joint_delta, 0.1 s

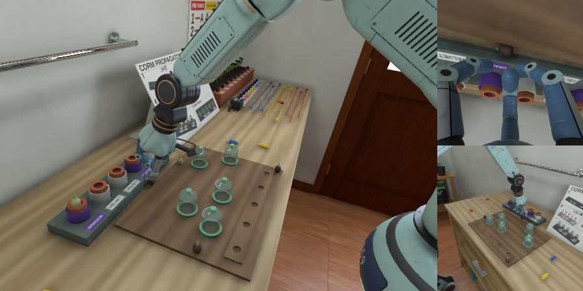R joints 4 45 90 10 19 -89, 624 -37 55, 33 2 -94, 23 97 10, 31, tips 0 -34 142, 13 8 147, 18 -10 112. Torso joints 292. Base. Camera 279 454 481, 26 -83 -49, -93 -35 11

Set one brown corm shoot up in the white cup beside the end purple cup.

R504509490523509478499t500501499i500500500m500500497 B500500500
